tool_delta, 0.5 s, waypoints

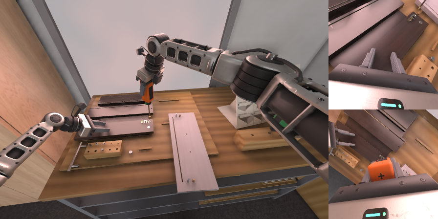R -82 304 477, -31 93 20, 56 0 83, 42. L -301 486 422, 57 67 48, 64 1 -77, 44. Base. Camera 541, 0 66 75, 100 0 0

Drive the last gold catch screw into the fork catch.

R499494518499499500490 L486503509499496500500 B500500500
